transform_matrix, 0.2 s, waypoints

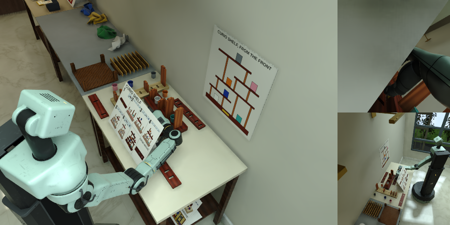R -64 719 865, -55 49 -68, -73 12 67, 80, tips 19 7 149, 31 106 150, 8 105 150, -14 48 80. Base. Camera 564 -245 2111, -33 61 -72, 86 50 4
matrix: -0.414 -0.728 -0.546 -0.064 -0.862 0.121 0.492 0.719 -0.292 0.675 -0.678 0.865; gripper: 0.080; thumb: 0.019 0.007 0.149; index: 0.031 0.106 0.150; middle: 0.008 0.105 0.150; ring: -0.014 0.048 0.080
base: 0.000 0.000 0.000

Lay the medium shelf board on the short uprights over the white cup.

matrix: -0.415 -0.728 -0.546 -0.064 -0.862 0.121 0.492 0.721 -0.292 0.674 -0.678 0.864; middle: 0.008 0.106 0.150; ring: -0.014 0.049 0.080
